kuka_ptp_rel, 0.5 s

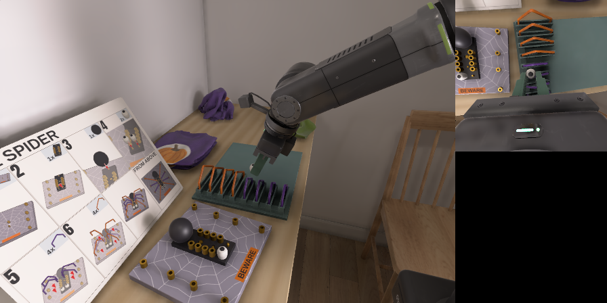R joints 11 20 102 -7 35 -5, 505 -170 125, 36 -14 -92, -5 -99 14, 19. Torso joints 357. Base. Camera 392 351 459, 30 -82 -48, -94 -33 -2

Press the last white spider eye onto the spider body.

PTP_REL {A1 -11.64, A2 0.17, A3 -1.69, A4 17.55, A5 4.59, A6 -26.97}
GRIP(7.7)
